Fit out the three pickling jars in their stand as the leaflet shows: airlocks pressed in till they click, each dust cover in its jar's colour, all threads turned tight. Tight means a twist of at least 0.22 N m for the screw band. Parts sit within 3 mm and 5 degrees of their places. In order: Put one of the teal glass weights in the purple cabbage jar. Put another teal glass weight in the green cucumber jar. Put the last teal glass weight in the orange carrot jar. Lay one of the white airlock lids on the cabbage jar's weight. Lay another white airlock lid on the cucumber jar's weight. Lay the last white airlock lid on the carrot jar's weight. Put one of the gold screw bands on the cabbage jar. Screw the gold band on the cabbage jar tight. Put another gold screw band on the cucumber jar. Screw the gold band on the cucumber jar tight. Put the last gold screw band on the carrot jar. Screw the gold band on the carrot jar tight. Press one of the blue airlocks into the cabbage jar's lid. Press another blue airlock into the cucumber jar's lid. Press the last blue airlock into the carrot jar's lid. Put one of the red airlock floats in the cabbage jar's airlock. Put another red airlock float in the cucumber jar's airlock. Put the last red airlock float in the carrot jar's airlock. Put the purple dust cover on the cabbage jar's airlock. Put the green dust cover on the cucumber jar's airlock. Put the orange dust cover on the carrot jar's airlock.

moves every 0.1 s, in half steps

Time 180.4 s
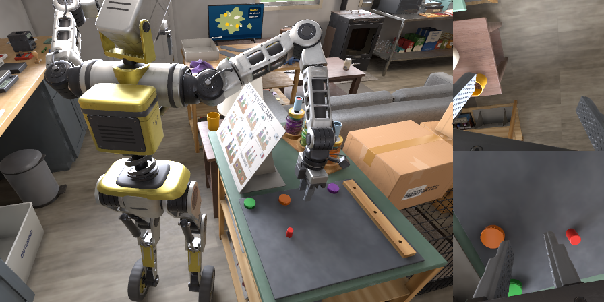C538 R564659392500600501513501401034e558556445 L426597545500600500401500511110e365548507

R457550411498504498500
R468540435
R479528457500502500500
R492514479
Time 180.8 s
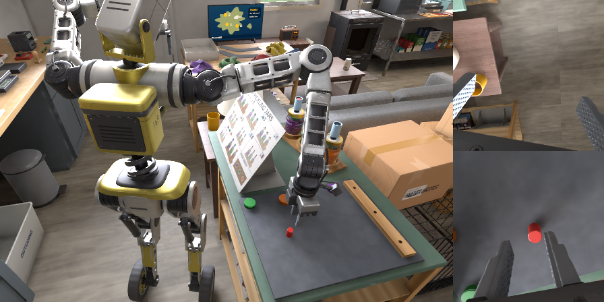C538 R556668378500600501510501401034e564568433 L426596545500600500401500511110e365548506

hold
R500500500
hold
R498502500
R494514501
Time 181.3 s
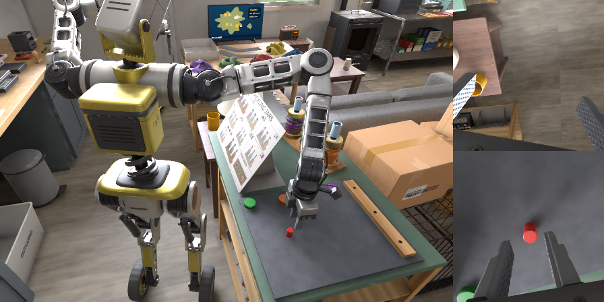C538 R556669377500600501510501401034e564569432 L426597545500600500401500511110e365548506

R490530500
R489536498
R492534500
R494532501
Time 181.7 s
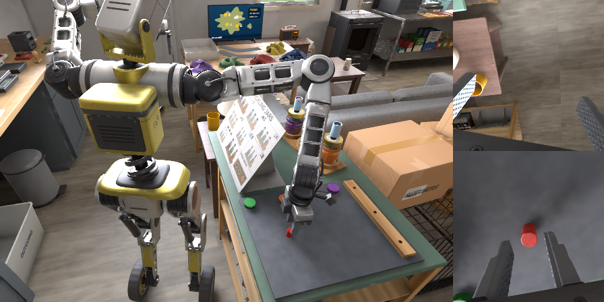C538 R554676377500600501510501401034e565572429 L426596545500600500401500511110e365548506

R498526500
R500516500
hold
hold
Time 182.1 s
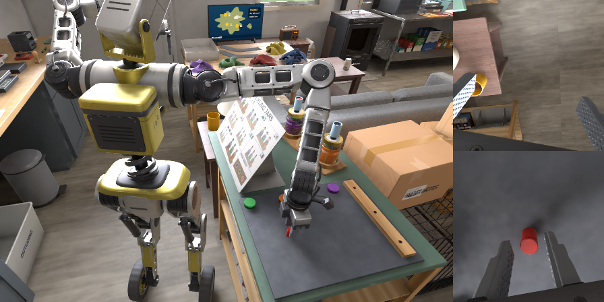C538 R554679377500600501510501401034e565574428 L426596545500600500401500511110e365548506

R500498500500500500465
hold
hold
hold
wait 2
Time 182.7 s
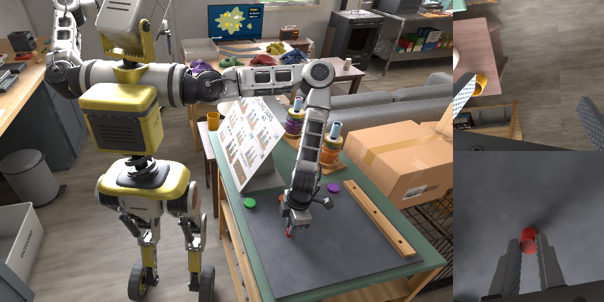C538 R554679377500600501510501401017e565574428 L426597545500600500401500511110e365548506

R500490500
R500476502
R507468513
R516462527
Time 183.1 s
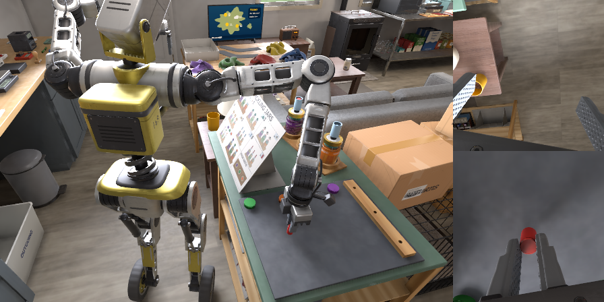C538 R554675378500600500510500401017e564571430 L426596545500600500401500511110e365548506

R531454551
R543444571
R549440582
R551438588500500500500
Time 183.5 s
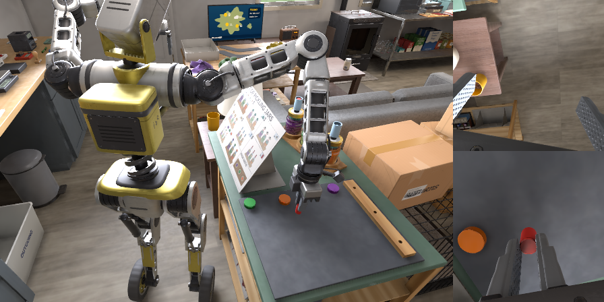C538 R561665389500600500510500401017e560558442 L426597545500600500401500511110e365548506

R553440591
R555442591
R555442591
R556442593
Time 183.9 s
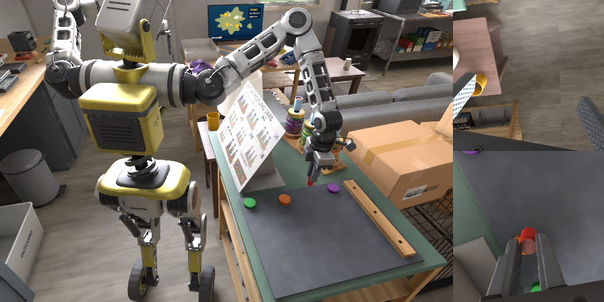C538 R573652408500600500510500401017e550548459 L426597545500600500401500511110e365548506

R556444593
R556446593
R558448592
R558448594
